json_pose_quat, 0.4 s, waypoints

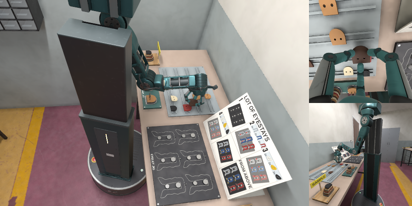R 157 -419 60, 0 -1 -100, -96 28 0, 38, tips 0 -25 152, 25 14 152, -25 14 152. Base. Camera -618 -240 979, 60 4 -80, 19 -98 10
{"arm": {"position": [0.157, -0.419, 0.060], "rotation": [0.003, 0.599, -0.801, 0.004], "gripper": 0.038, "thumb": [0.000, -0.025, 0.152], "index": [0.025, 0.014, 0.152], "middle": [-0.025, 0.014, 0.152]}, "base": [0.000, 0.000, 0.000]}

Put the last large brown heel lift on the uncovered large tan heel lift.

{"arm": {"position": [0.147, -0.273, 0.082], "rotation": [0.002, 0.599, -0.801, 0.000], "gripper": 0.023, "thumb": [0.000, -0.016, 0.148], "index": [0.013, 0.007, 0.148], "middle": [-0.013, 0.007, 0.147]}}
